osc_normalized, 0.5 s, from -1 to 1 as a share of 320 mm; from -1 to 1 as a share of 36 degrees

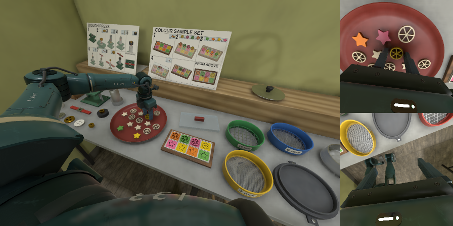R 316 -271 221, 0 0 -100, 0 -100 0, 110. L 474 391 19, -1 1 -100, -29 -96 -1, 43. Base. Head 30 42. Camera 102 41 483, 65 37 -67, 49 -87 0

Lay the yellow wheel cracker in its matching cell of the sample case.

[0.000, 0.000, 0.000, 0.000, 0.000, 0.000, -1.00, 0.000, 0.001, -0.001, 0.000, 0.000, 0.000, 0.43, 0.000, 0.000, 0.000, 0.000, 0.000]
